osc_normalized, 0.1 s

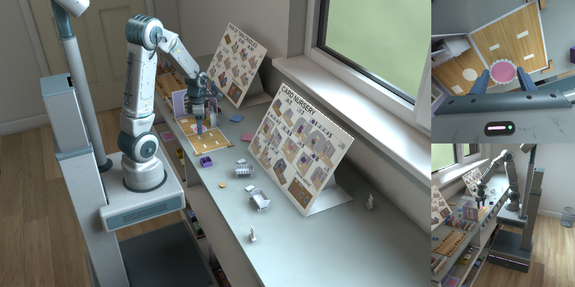R 346 172 775, -1 -1 -100, -32 -95 1, 58. Base. Camera -110 -1229 1710, 29 77 -57, 92 -38 -5

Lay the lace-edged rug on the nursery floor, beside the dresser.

[0.019, 0.132, -0.031, 0.000, 0.000, 0.000, 0.02, 0.000, 0.000, 0.000]
